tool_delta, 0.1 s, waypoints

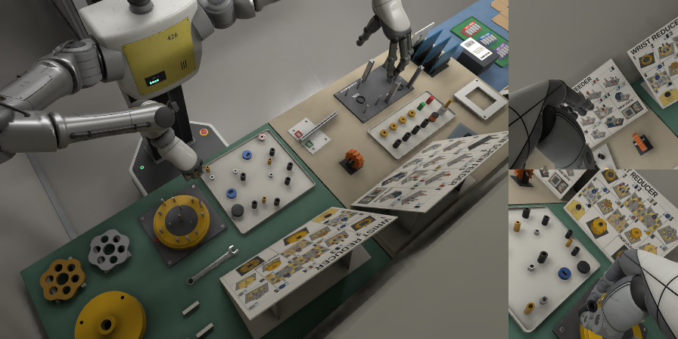R -148 907 462, 0 100 0, 79 0 -61, 4, tips 16 36 134, 17 64 135, 7 49 68, -11 46 60. L 334 620 655, 0 100 0, -60 0 80, 104, tips 9 10 133, 25 -112 135, 7 -113 135, -11 -113 131. Base. Camera 1025, 4 88 46, 100 -4 0

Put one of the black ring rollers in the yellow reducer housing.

R446493500501501474496t501514496i502487496m500500500r500499501 L499501500500500500500 B501500500
